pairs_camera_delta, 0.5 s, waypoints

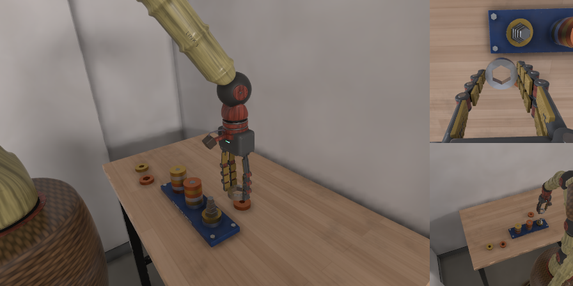R 64 126 700, 7 91 41, -57 -30 76, 56. Base. Camera 533, -6 -91 -41

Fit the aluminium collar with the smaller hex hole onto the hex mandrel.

position x=-79 y=-2 z=-3 rotation rx=-0.1 ry=+0.9 rz=+1.1 grip=-17
